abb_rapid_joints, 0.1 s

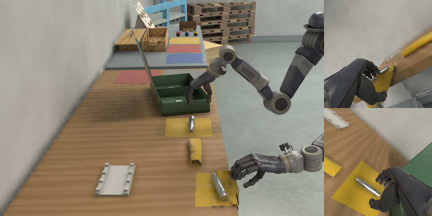R joints -23 42 16 92 -15 -95 1, 575 -117 952, -1 0 -100, 100 0 -1, 50, tips 15 14 124, 21 79 126, 4 79 125, -12 80 122, -28 81 109. L joints 72 -29 -27 110 74 -37 -91, 455 303 854, 71 12 -70, -69 -11 -72, 50, tips 15 -14 124, 21 -79 125, 4 -79 125, -12 -80 122, -28 -82 109. Torso joints 564. Base. Camera 621 1350 1542, 7 -92 -38, -100 -6 -4
T_ROB_R: MoveAbsJ [-23.3,41.6,16.4,91.8,-15.1,-94.5,1.1], vmax, fine, tool0;
T_ROB_R: g_MoveTo 49.9;
T_ROB_R: Set_thumb [15.3,14.5,124.3];
T_ROB_R: Set_index [21.2,79.3,125.8];
T_ROB_R: Set_middle [3.9,79.3,125.4];
T_ROB_R: Set_ring [-12.1,79.5,121.7];
T_ROB_R: Set_little [-27.8,81.4,109.4];
T_ROB_L: MoveAbsJ [71.8,-28.7,-27.1,109.7,73.6,-36.7,-90.8], vmax, fine, tool0;
T_ROB_L: g_MoveTo 50.5;
T_ROB_L: Set_thumb [15.2,-13.6,124.0];
T_ROB_L: Set_index [20.6,-79.1,125.2];
T_ROB_L: Set_middle [3.9,-79.0,125.4];
T_ROB_L: Set_ring [-12.3,-79.6,121.7];
T_ROB_L: Set_little [-27.8,-81.7,109.0];
Set_torso [564.3];
Set_base [0.0,0.0,0.0];

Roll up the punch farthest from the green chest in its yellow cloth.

T_ROB_R: g_MoveTo 50.0;
T_ROB_R: Set_thumb [15.4,14.8,124.3];
T_ROB_R: Set_index [21.1,79.4,125.7];
T_ROB_R: Set_middle [4.0,78.9,125.4];
T_ROB_R: Set_ring [-12.1,79.7,121.7];
T_ROB_R: Set_little [-26.9,81.4,109.2];
T_ROB_L: MoveAbsJ [71.6,-29.3,-26.6,110.8,72.1,-37.3,-89.1], vmax, fine, tool0;
T_ROB_L: g_MoveTo 49.7;
T_ROB_L: Set_thumb [15.2,-14.6,124.0];
T_ROB_L: Set_index [20.6,-78.9,125.2];
T_ROB_L: Set_middle [3.9,-79.1,125.5];
T_ROB_L: Set_little [-27.9,-82.1,109.2];
Set_base [-0.2,-0.2,0.0];
